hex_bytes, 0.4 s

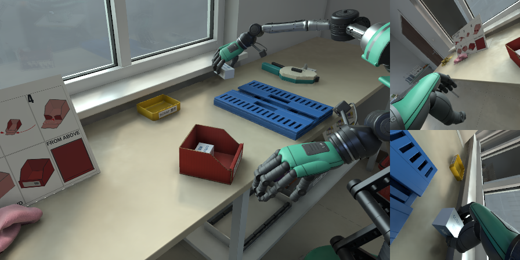R 127 525 1405, -21 87 45, -88 3 -47, 37, tips 16 21 124, 21 73 125, 4 74 125, -13 71 122, -27 70 109. L 162 434 497, -30 95 -1, 95 30 4, 61, tips 15 -9 125, 21 -85 125, 4 -85 125, -13 -85 122, -28 -88 110. Base. Camera 1410, 0 51 86, 100 0 0

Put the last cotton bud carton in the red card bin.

99A94E5C886E8058A6C528008008007FF7F38048008008007FD7F180B8008008008008008008008008005C2800800800800800800800800800800800800800800800800800800
